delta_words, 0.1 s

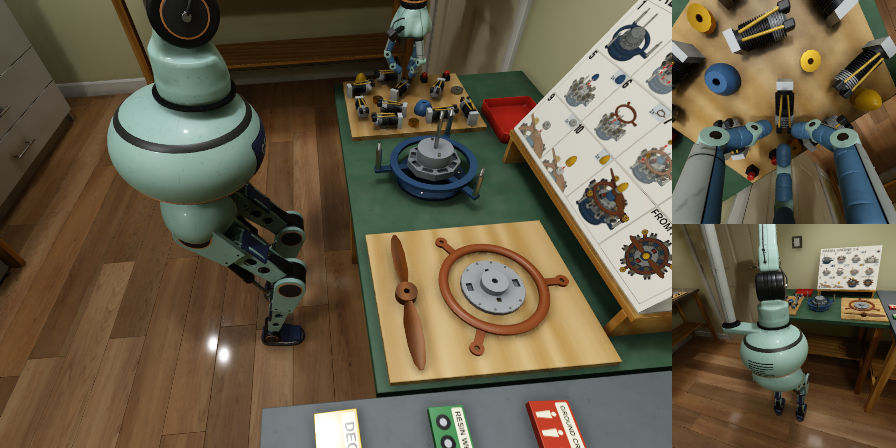R 161 464 941, 0 100 0, -41 0 91, 24, tips 0 -24 145, 16 9 144, -16 9 144. Base. Camera 1342, -3 74 67, 100 4 0

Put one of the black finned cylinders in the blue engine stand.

R left 1 down 17 near 1 open 14t500497502i508505503m492505503 B500500500
